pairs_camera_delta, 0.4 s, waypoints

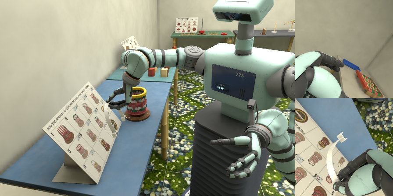R -141 17 728, -91 37 19, 41 84 35, 0, tips 13 33 104, 17 45 105, 3 44 105. L 180 139 469, -98 21 2, -7 -43 90, 81, tips 13 10 103, 18 -89 104, 3 -89 105. Base. Camera 641, -5 -89 -46

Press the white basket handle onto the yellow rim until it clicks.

R: position x=+0 y=-41 z=-28 rotation rx=+2.3 ry=-7.8 rz=+13.2 thumb thumb_x=+1 thumb_y=+15 thumb_z=-5 index index_x=-1 index_y=-11 index_z=-5 middle middle_x=+0 middle_y=-6 middle_z=-3 | L: position x=+0 y=+0 z=+0 | base forward=+0 left=+0 turn_left=+0.0
